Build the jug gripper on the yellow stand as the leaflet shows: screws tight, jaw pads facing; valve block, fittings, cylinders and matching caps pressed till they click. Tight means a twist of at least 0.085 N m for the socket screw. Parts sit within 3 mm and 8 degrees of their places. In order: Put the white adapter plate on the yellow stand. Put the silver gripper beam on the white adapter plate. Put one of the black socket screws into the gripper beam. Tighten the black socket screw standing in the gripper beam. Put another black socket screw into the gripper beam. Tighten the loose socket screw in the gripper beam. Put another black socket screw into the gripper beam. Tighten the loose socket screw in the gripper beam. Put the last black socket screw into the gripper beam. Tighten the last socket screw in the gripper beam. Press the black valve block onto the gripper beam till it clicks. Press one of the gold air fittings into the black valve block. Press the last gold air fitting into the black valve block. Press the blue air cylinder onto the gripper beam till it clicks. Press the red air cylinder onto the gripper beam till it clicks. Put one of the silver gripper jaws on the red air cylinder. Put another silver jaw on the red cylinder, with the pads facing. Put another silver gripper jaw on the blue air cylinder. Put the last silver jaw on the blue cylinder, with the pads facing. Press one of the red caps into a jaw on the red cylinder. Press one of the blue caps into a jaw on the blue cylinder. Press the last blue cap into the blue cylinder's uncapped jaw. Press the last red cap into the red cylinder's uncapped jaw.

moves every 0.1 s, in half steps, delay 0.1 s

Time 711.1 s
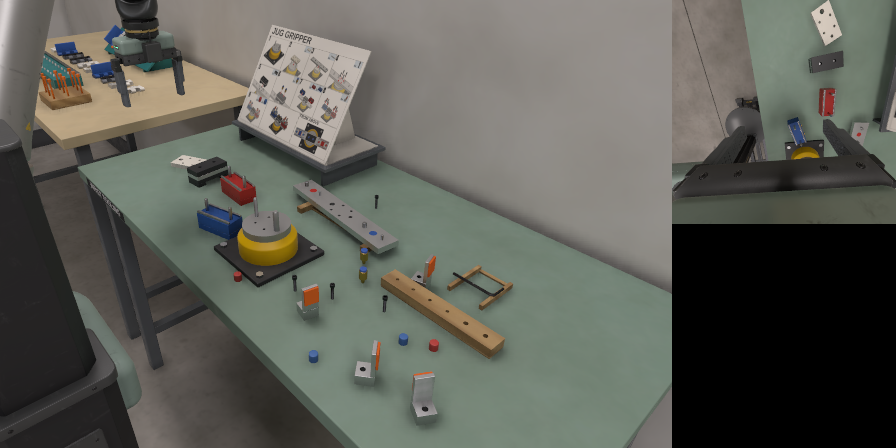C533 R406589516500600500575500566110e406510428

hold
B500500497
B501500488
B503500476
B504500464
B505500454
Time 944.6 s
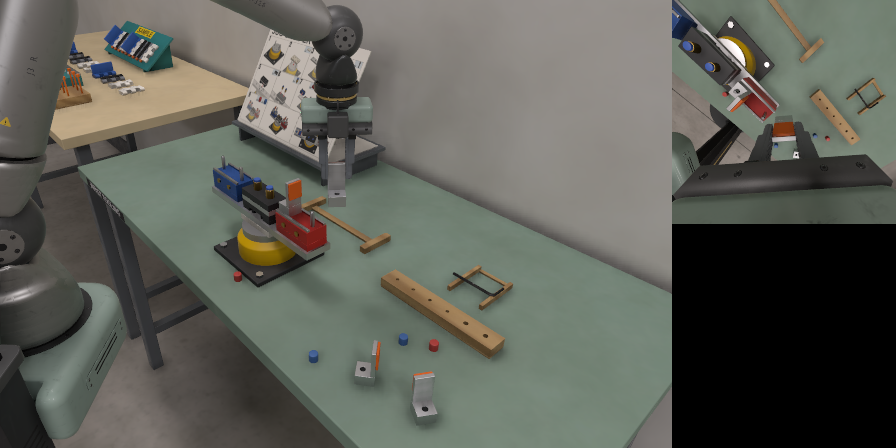C533 R500597445500600500598500522029e422505414

R442496504500418502500
R458514502500438502500
R474526502500462500500
R488518502500482500500
hold
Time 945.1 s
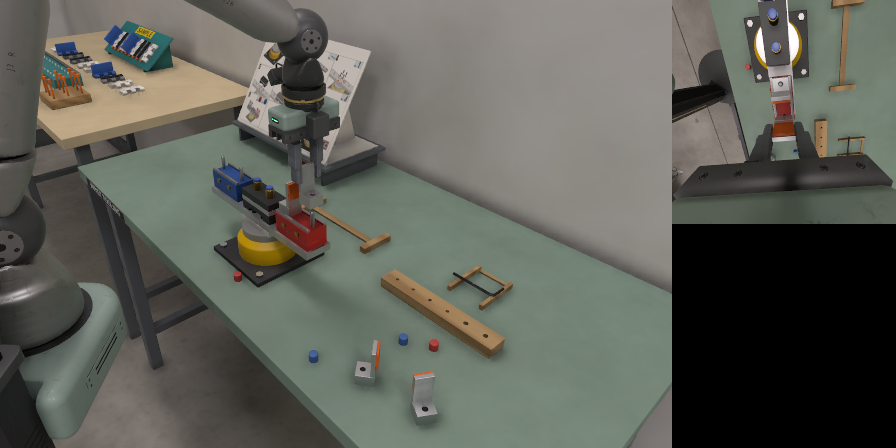C533 R490600446500600500575500566029e416502410

hold
R500500500
R500502500
R502508500
R502516502
R500518502
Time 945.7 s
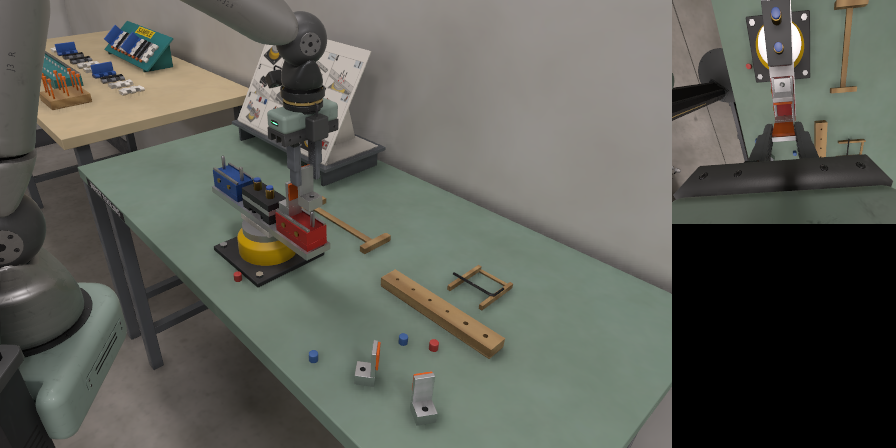C533 R490601446500600500575500566029e417502411

R498516500
R500518500502500500500
R500524500
R500526500
R500524500
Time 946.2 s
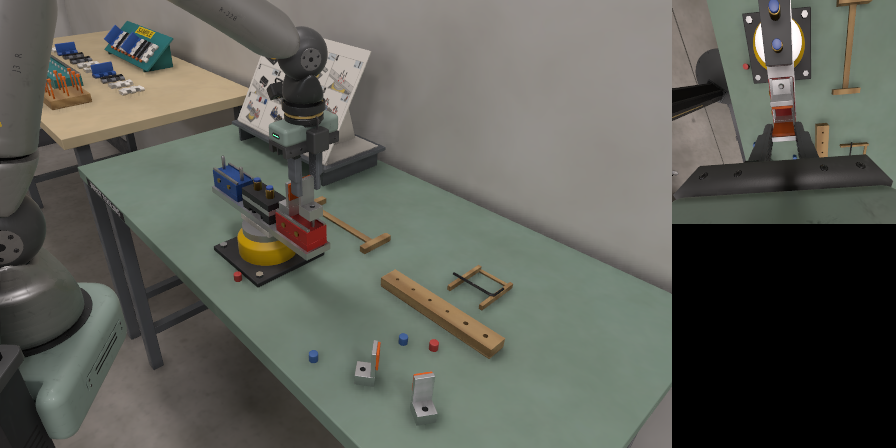C533 R490607446500600501575500566029e419503412

R500518500
R500514500
hold
hold
R500502500500500500510
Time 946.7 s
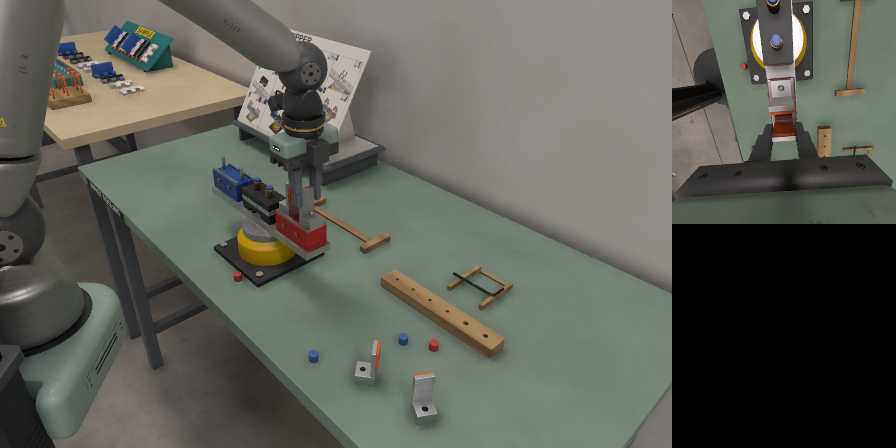C533 R490611446500600501575500566029e421504413

hold
hold
hold
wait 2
R502468498500502500500
R503438494500508500500
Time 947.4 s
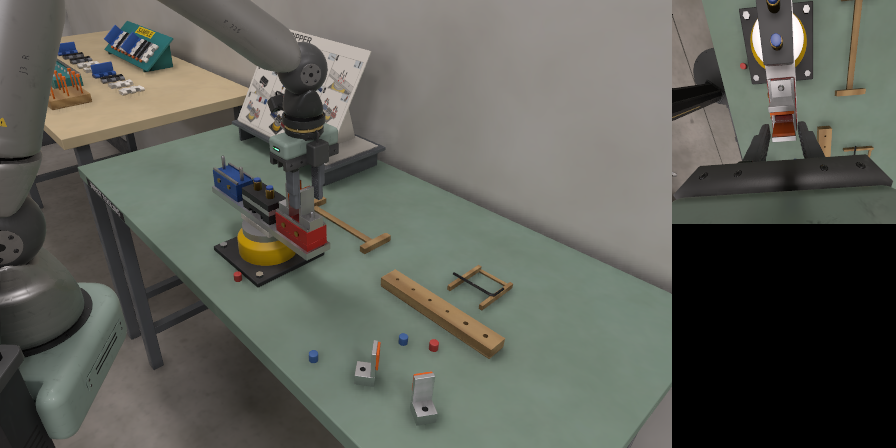C533 R490611446500600501575500566039e421504413

R509442477500528500500
R518466457500552502500
R526494442500568502500
R529518435498576500507
R529534435498578500500
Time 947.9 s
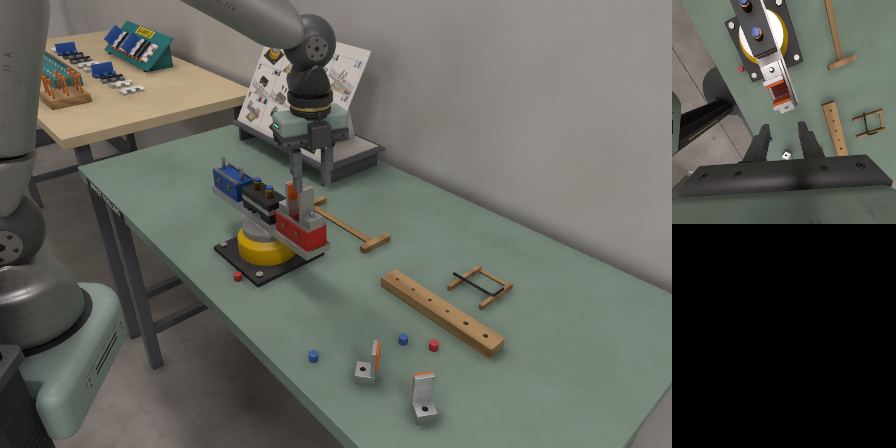C533 R495601435500600501596500528042e419502410

R527542436500578500500
R527544434500576500500
R527546436498576500500
R528548438498576500500
R528550438500574500500
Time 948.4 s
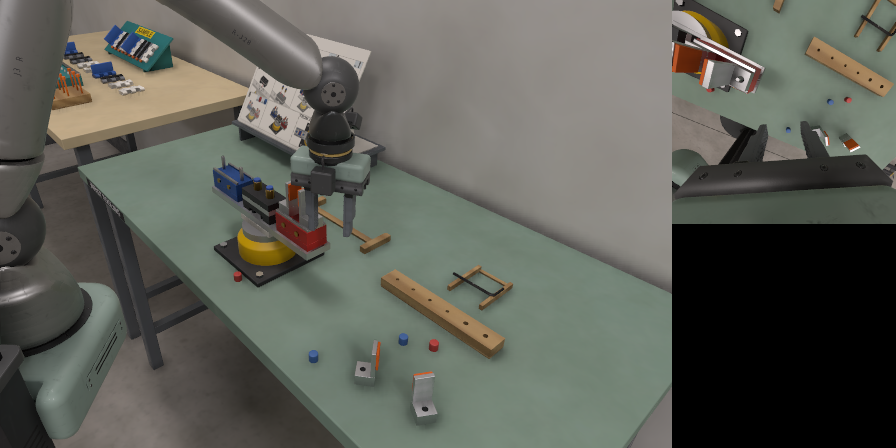C533 R502613418499600500590501456046e428506412

R528552438500574500500
R528552438498574498500
R528550438498574498500
R528548438500574500500
R527548436500574500500
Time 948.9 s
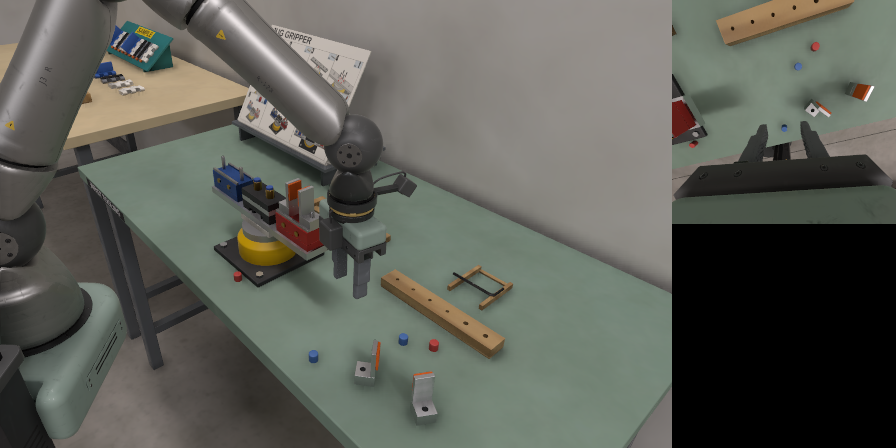C533 R510627400500600500538500408046e441515414

R526544438500572498500
R521530451500560498500
R515518466500544500500
R507508481500522500500
R501504494500506500500
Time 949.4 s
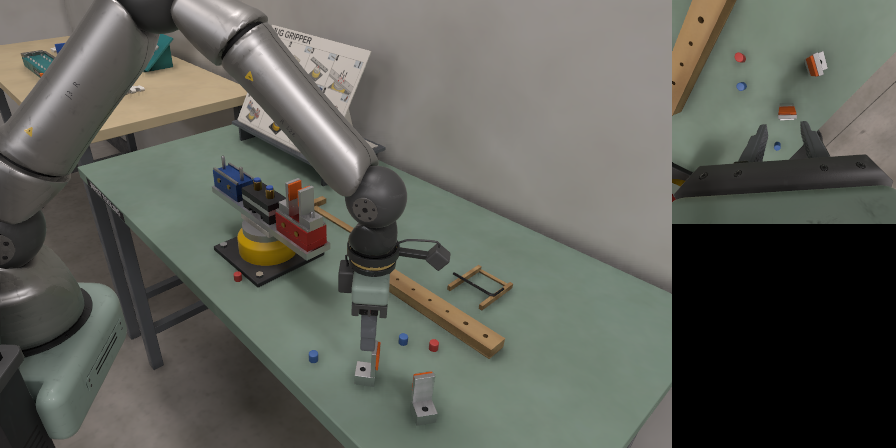C533 R516636387500600500484500401046e450522414

R500500500
hold
hold
hold
R500518500
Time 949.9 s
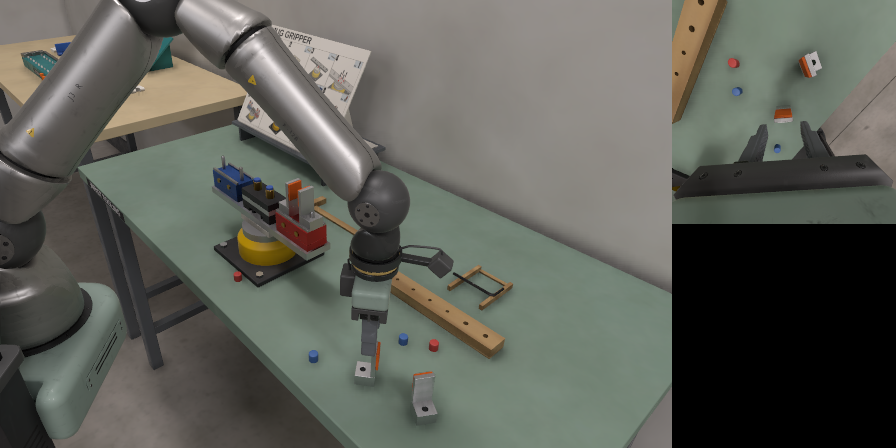C533 R516636387500600500483500401046e450522414

R500538500
R500550500
R500552500500500498500
R500552500
R500550500
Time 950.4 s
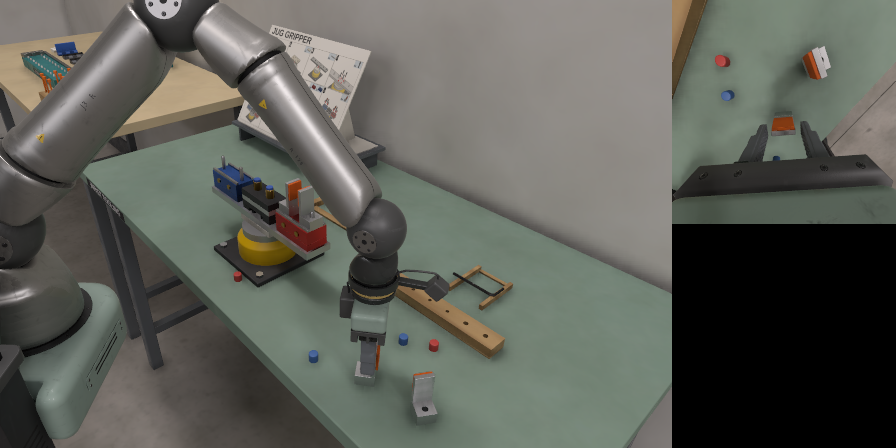C533 R516649387500600500483500401046e457527414

R500538500
R500524500
R500512500
hold
hold
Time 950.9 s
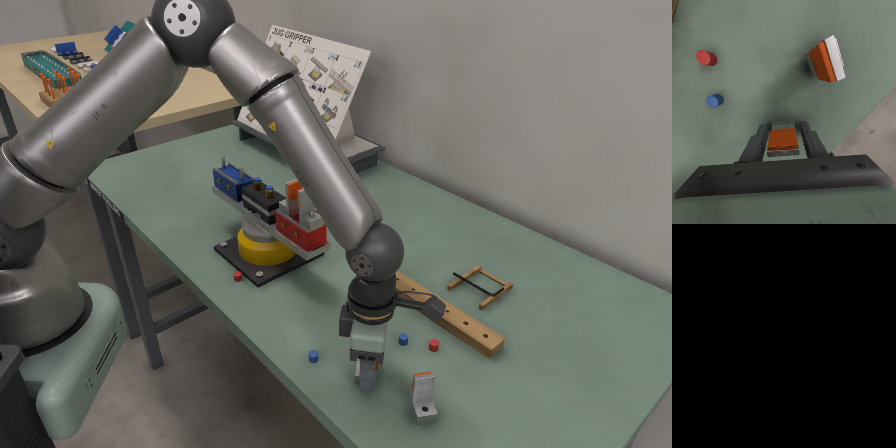C533 R516655387500600500483500401046e460531414

R500500500500500500460
R500500500500500500460
R500500500500500500471
hold
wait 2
R500466502
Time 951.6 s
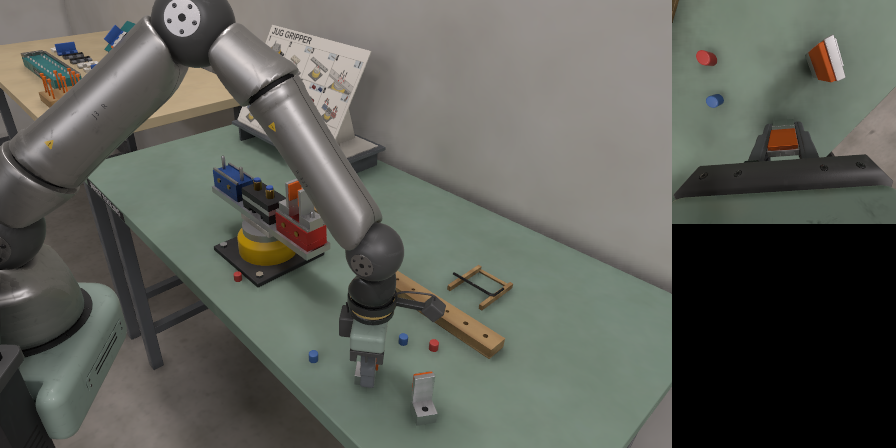C533 R516655387500600500483500401030e460531414

R499432504500496500500
R488406518500488500500e445450514
R478398533500478500500
R468402549498468502500
R463412556498462502500
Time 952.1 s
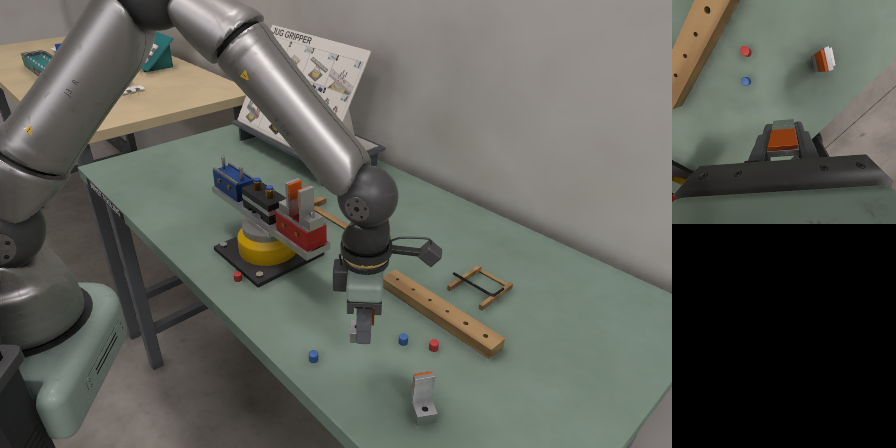C533 R513634392501600500496500400030e448520416

R460420564500456502500
R457428569500452500500
R456436573500450500500
R454440575500448502500
R452446577500448502500
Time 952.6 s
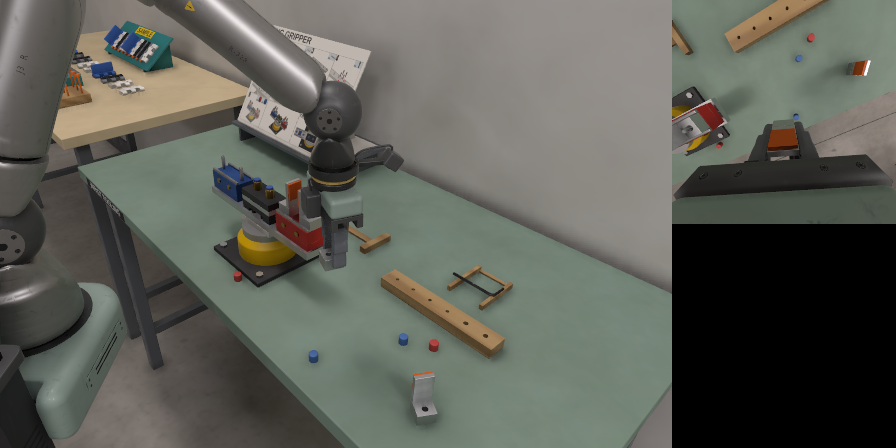C533 R500612413501600500544499410030e423505413

R452452579500448502500
R452456579500446500500
R450460580500444500500
R449464582500444502500
R449470584500444502500
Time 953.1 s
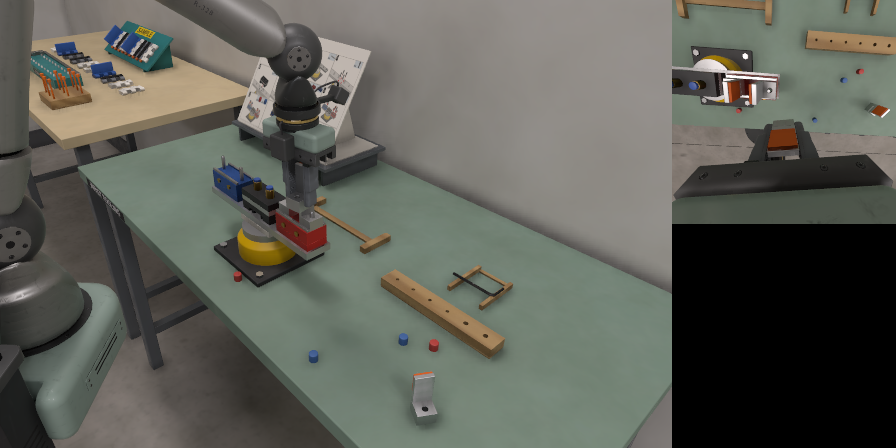C533 R486600435500600500583500444030e410500409

R449474584500444500500
R449478584500444500500
R449484584500442500500
R447492584500442502500
R447498584500442502500
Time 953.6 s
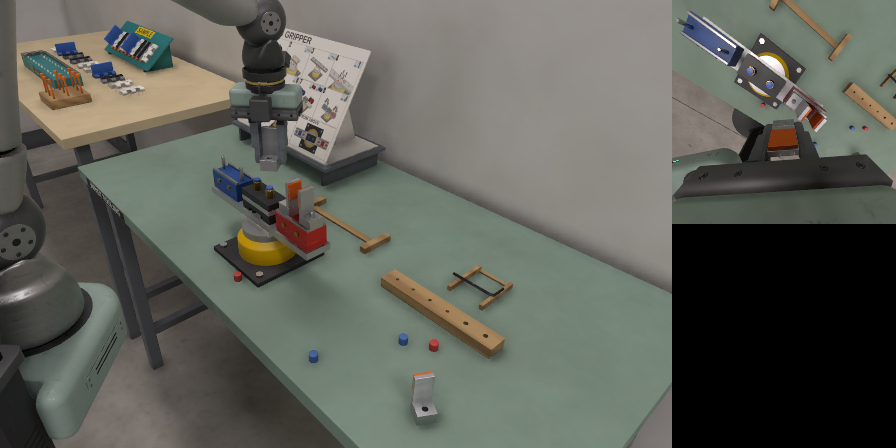C533 R472595458500600499600500496030e404499410

R449506586500442500500
R449516584500444500500
R449524584502444500500
R452540579502446500500
R455552571500450500500
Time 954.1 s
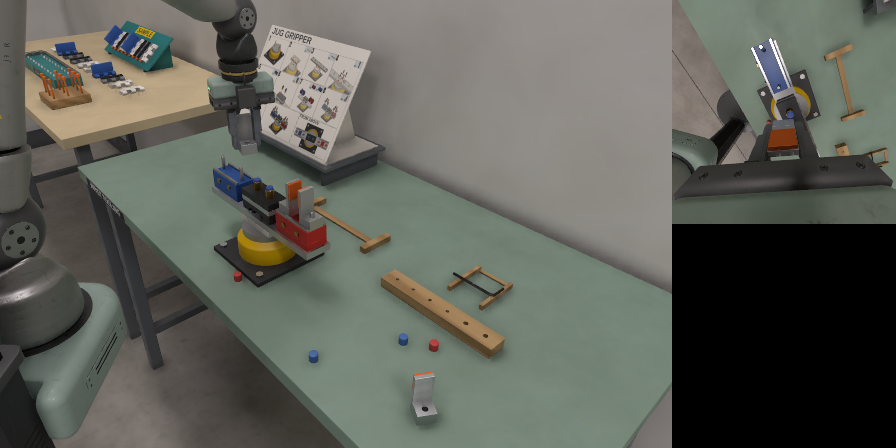C533 R458600481501600500587500549030e405501419

R467552553500462502500
R479540535502476502500
R490522517502490500500
hold
R500500498500500500500
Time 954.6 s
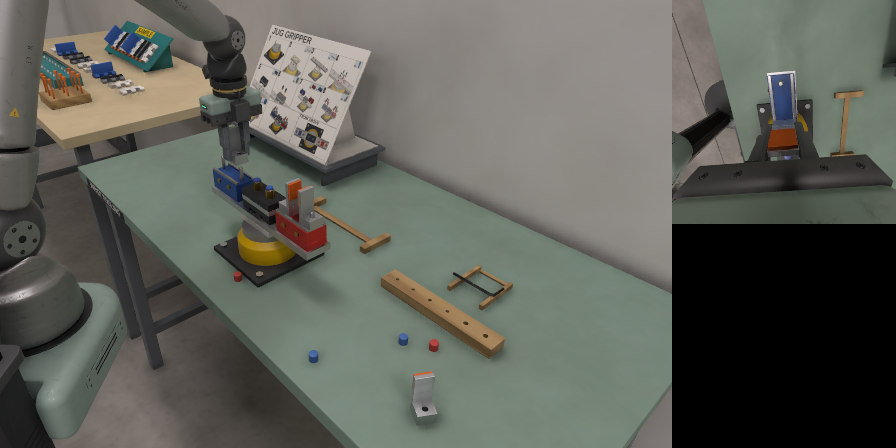C533 R452610489500600500576500565030e407504426

hold
R500500500
R502506500
R502512500
R502516500
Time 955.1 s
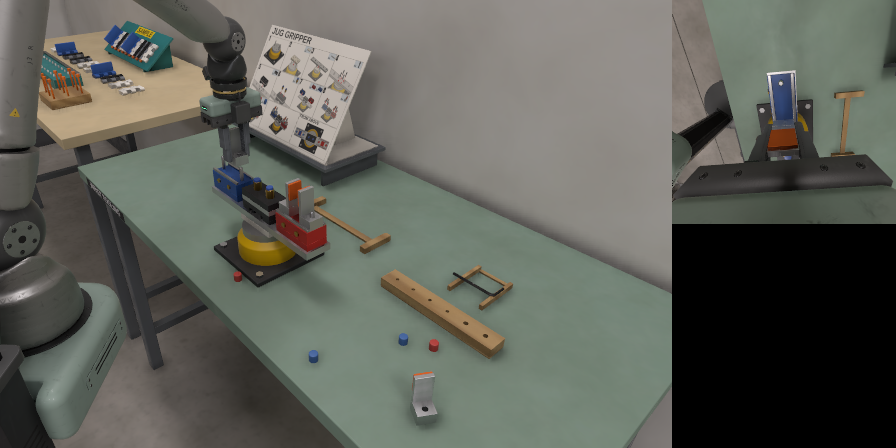C533 R452611489500600500576500566030e408504427

R500514500
R500518500
R500524500
R500526500
R500524500
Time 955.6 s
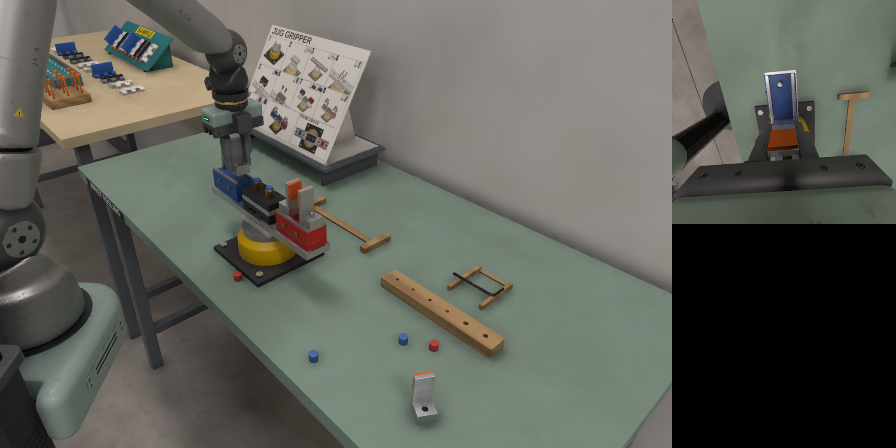C533 R452617489500600500576500565030e409506429

R500520500
R500514500
R500506500
R500502500
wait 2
R500502500500500500510
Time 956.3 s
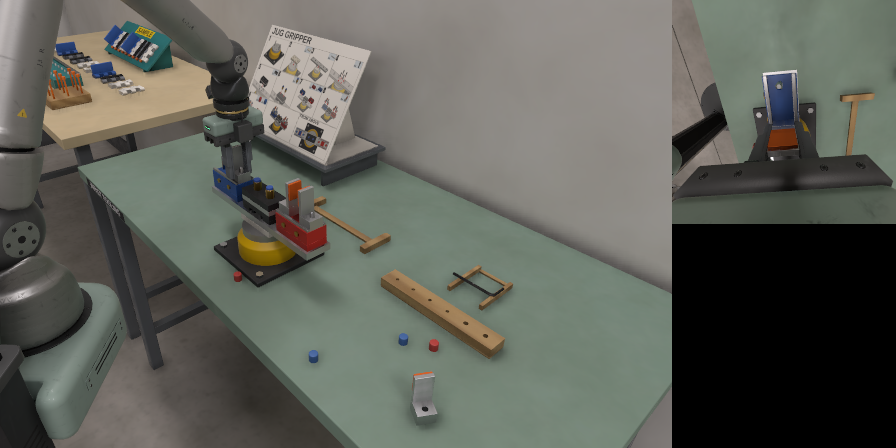C533 R452620489500600500576500565030e410507431

hold
hold
hold
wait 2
R505468493
R512438482500502500500
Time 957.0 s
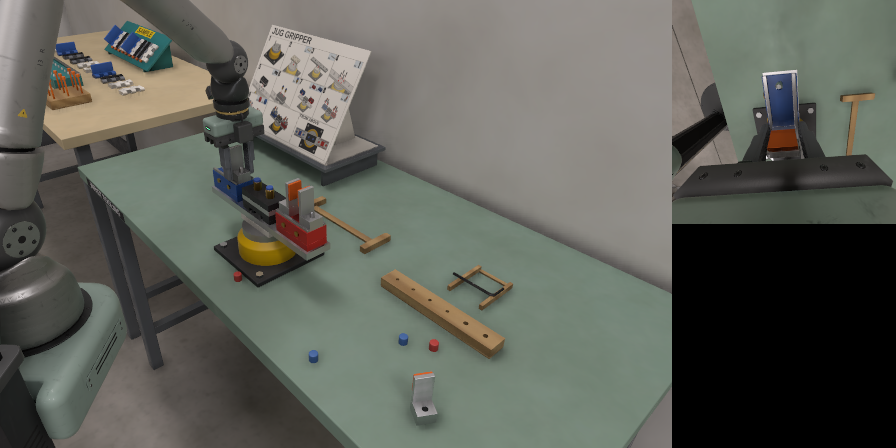C533 R452619489500600500576500566040e410506429

R528424456500506500500
R547428433500508500506
R559442415500510500500
R564460408498512500500
R568478404498512500500
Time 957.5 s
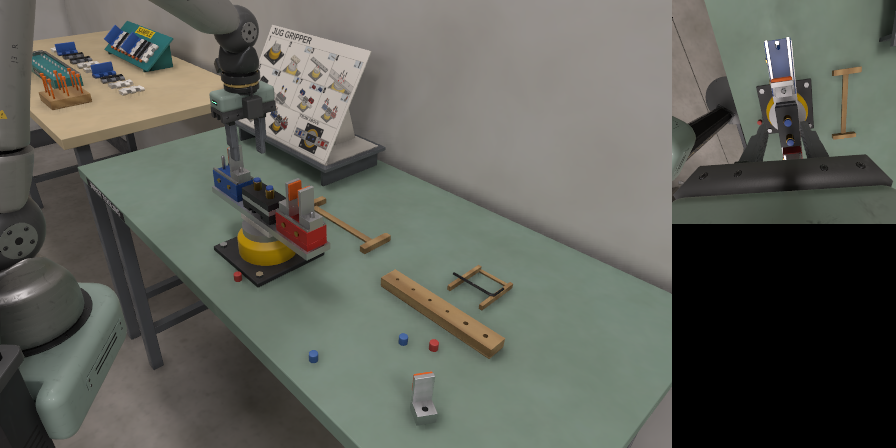C533 R464601473500600500580500560046e407501415

R567488402500512500500
R567494400500512500500
R569500400500512500500
R569508402498512500500
R569512402498512500500
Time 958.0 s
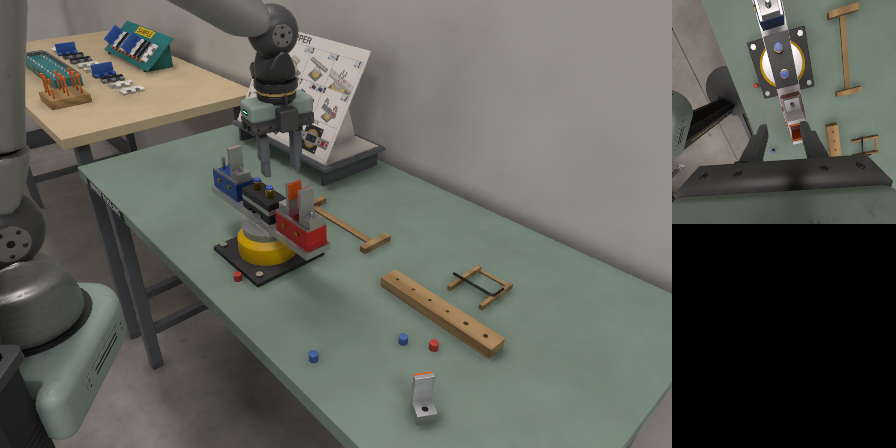C533 R483599445500600500586500550046e411500410

R569518402500512500500
R569522400500512498500
R567526402500512498500
R566528404500512500500
R566534404500512500500
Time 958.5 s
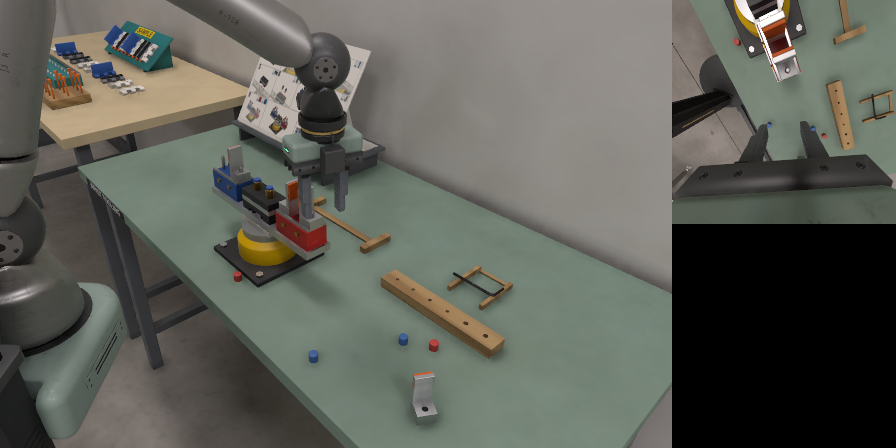C533 R502605418500600500592500540046e424504409

R566538404500510498500
R566542406498510498500
R564548410498512500500
R561554413500512500500
R559558413500510498500
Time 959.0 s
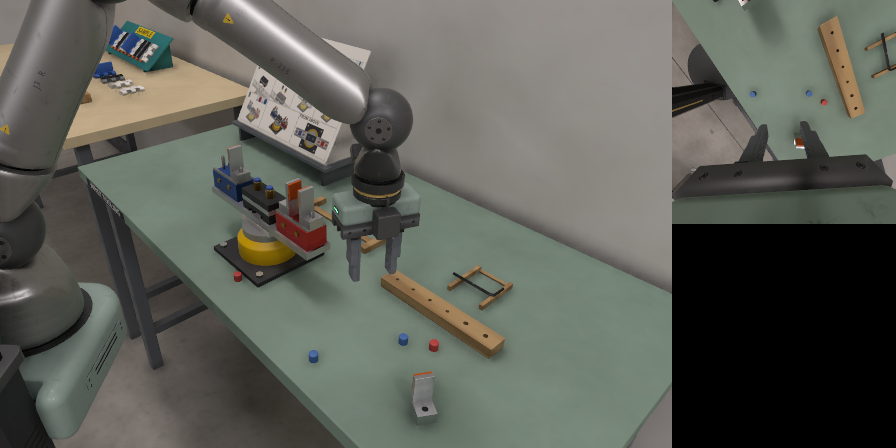C533 R518615395499600500595501531046e440512407

R557566417500510498500
R552570426500510498500
R540562442500506498500
R527546462500504498500
R514524482
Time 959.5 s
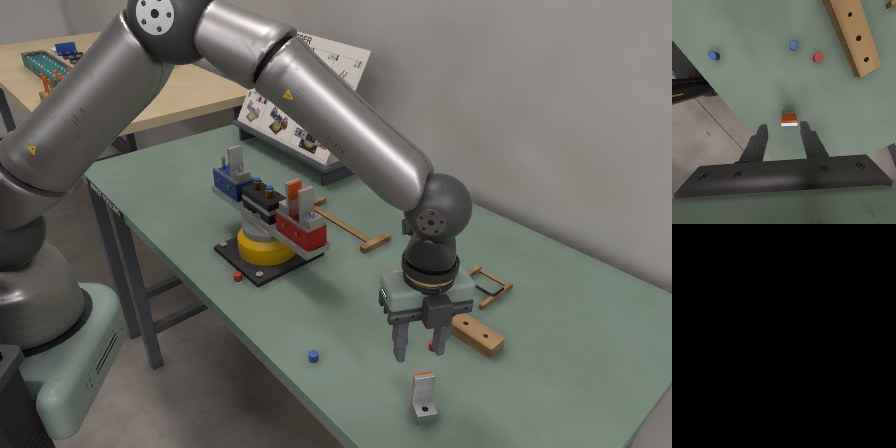C533 R533634373500600500597500523046e461529398

R503508495
hold
hold
hold
hold
R502518500500504500500
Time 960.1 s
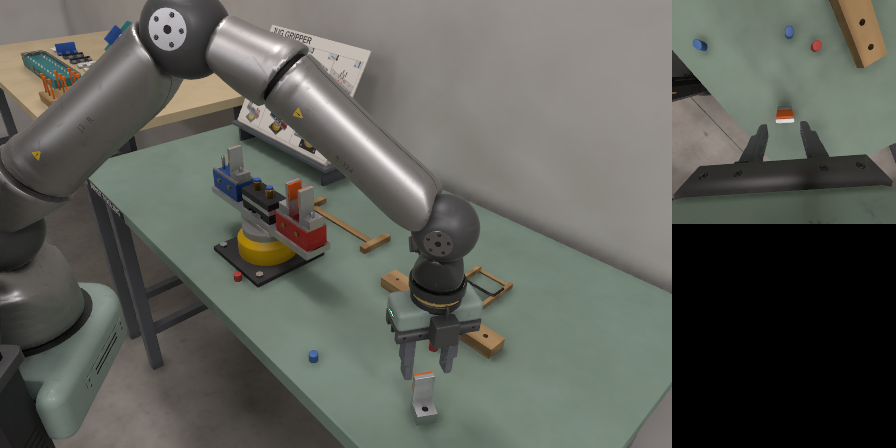C533 R534636371500600500598500522046e462530398

R504536499500508500500
R504548499
R502552498e521528503
R500554498
R500552502
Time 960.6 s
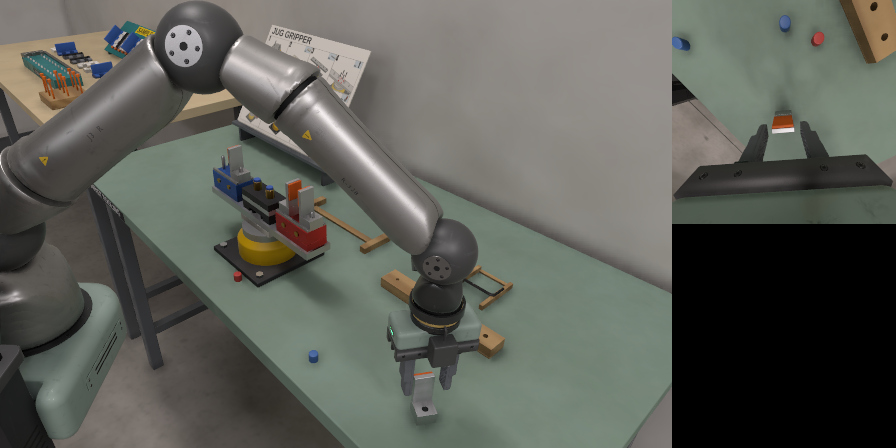C533 R535647371500600500598500519046e467536398

R498540500
R500526500
R500512500
hold
hold
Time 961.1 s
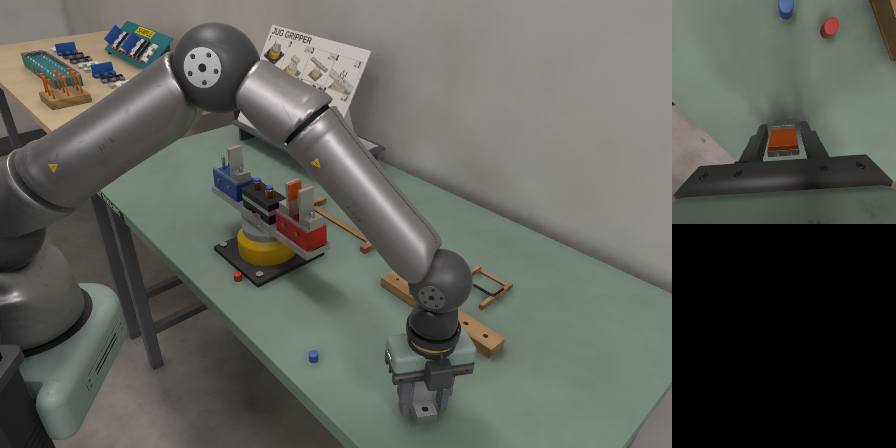C533 R535655371500600500598500519046e469540397

R500500500500500500460
R500500500500500500460
R500500500500500500460
R500500500500500500490
R500500500500500500490
R500500500500500500490
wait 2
R497468506500504500500
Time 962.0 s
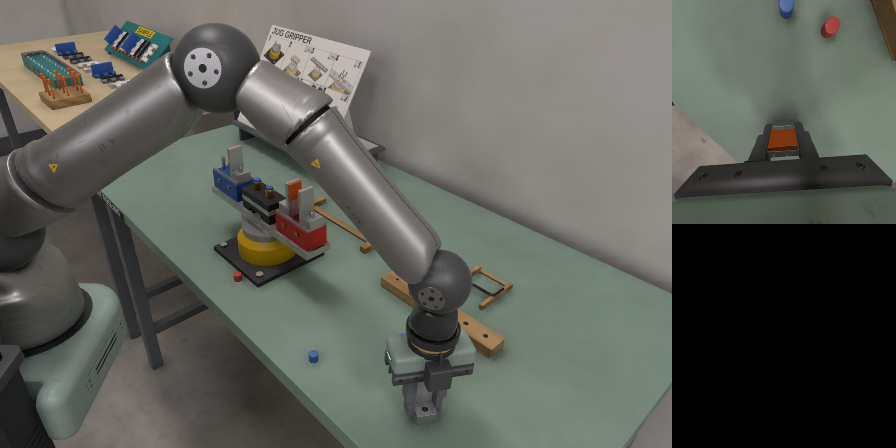C533 R535655371500600500598500519030e469540397

R490436516500508500500
R478414531500516500500
R468410543500526502500
R461412556500534502500
R456420565500538500500
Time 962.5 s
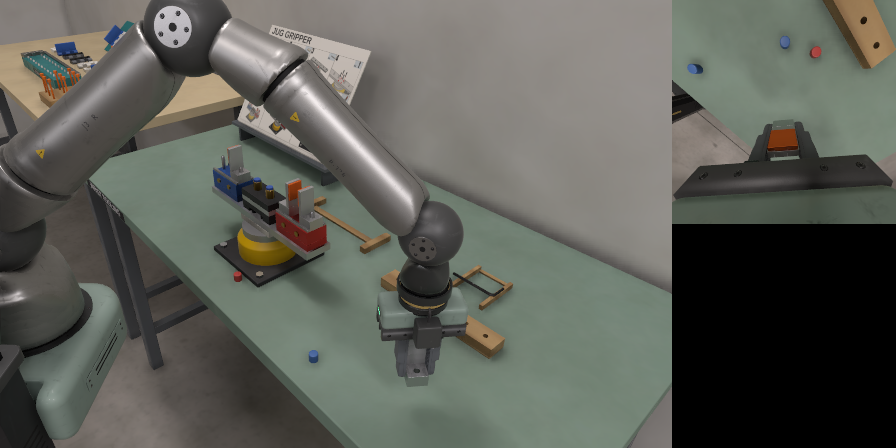C533 R529636379500600500600500503030e456525405

R451428569500540500500e434450549
R449434572500542502500
R448440574500542502500
R448444574500542502500
R446446576500544502500
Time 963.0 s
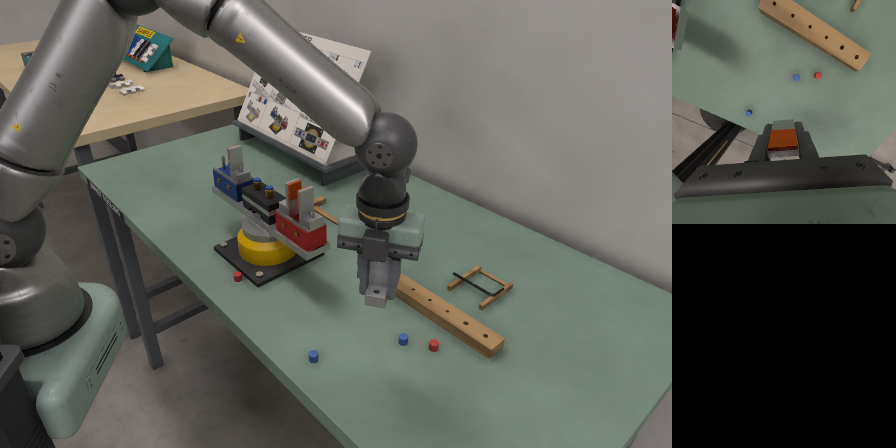C533 R516617398500600500593499464030e437512416

R446450576500546502500
R444454578500546500500
R444458580500546500500
R444460580500546502500
R444462580500548502500
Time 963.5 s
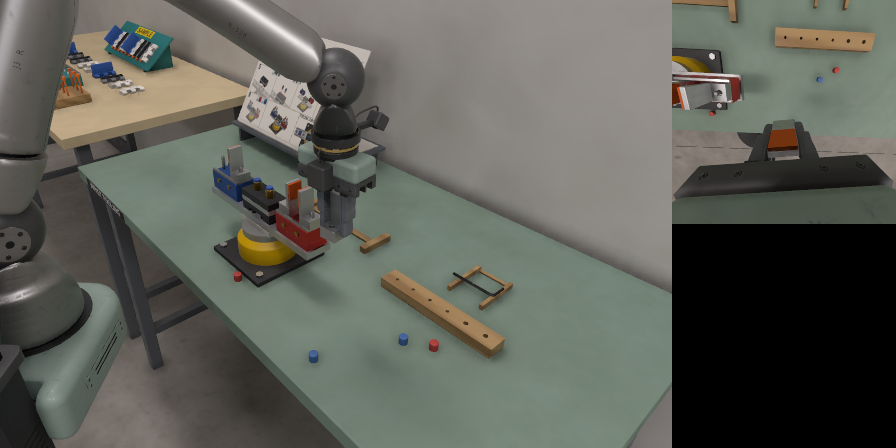C533 R500604420500600500569500428030e417504418

R444466580500548500500
R443468583500548500500
R441472583500548502500
R443474583500548502500
R443478583502550500500
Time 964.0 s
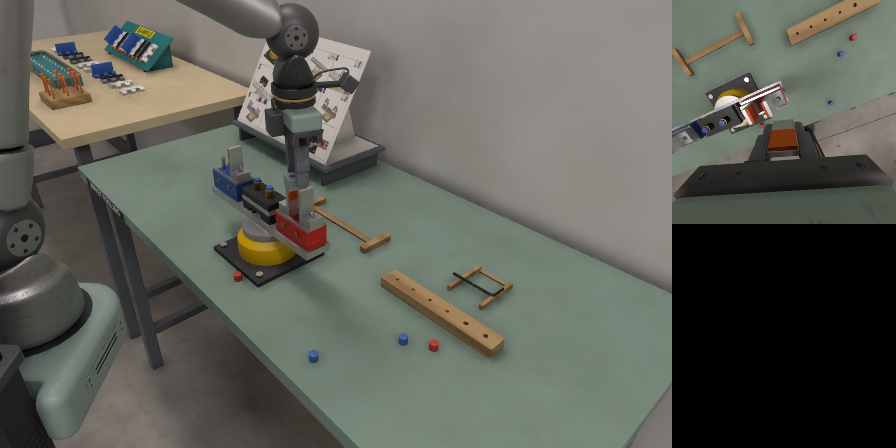C533 R484595442500600499530499405030e405501416

R441480585502550500500
R441484583500550500500
R441490585500550502500
R439496585500550502500
R441500585500550500500e476506532
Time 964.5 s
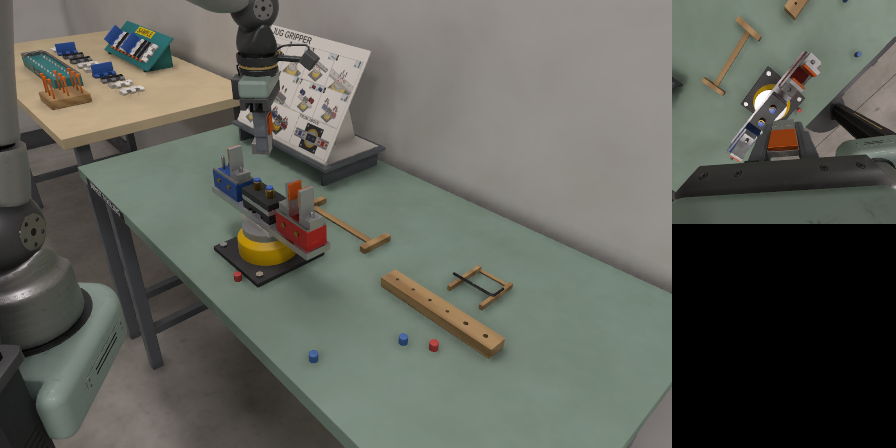C533 R468591466500600500483500401030e398500418

R441506585500550500500e473510540
R441514585502548500500
R443526583502548500500
R444536578500548500500
R449546572500542500500
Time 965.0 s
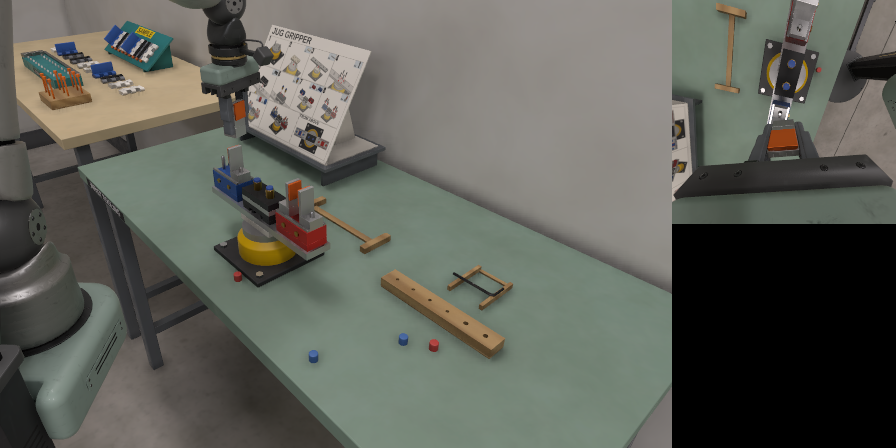C533 R451595489500600500440500420030e391504432

R458554560502534500500
R475554536502522500500
R492546513
R498526502
R500508498
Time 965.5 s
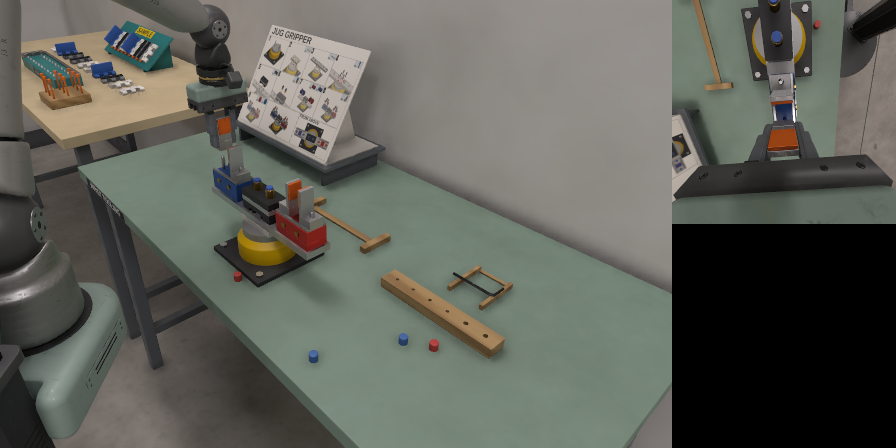C533 R444609499500600500424500435030e387510441

R500500498500500500500
hold
hold
R502508500
R502516500
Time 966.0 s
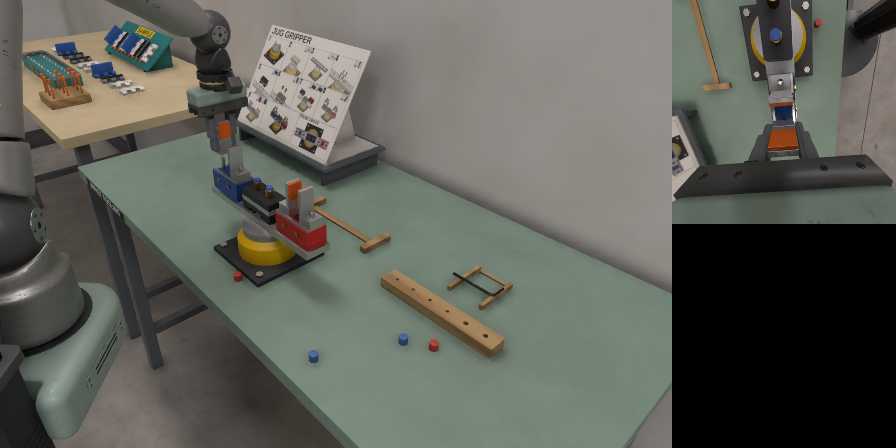C533 R444609499500600500424500435030e387509441

R500516500
R500514500
R500518500
R500524500
R500526500
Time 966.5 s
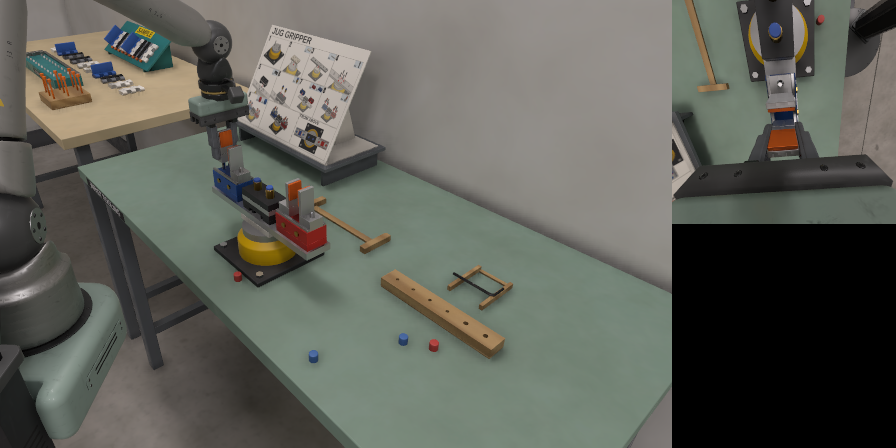C533 R444615499500600500424500435030e388511444

R500524500
R500520500
R500514500
hold
hold
